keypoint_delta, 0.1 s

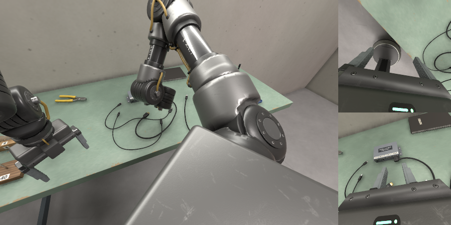R -85 438 544, -32 58 75, 92 1 39, 40. L -302 393 192, 0 100 0, 56 0 83, 110. Camera 1384, 0 71 70, 100 0 0

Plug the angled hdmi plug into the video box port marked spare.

R502496499502500502502500500 L502499501499501499499501499
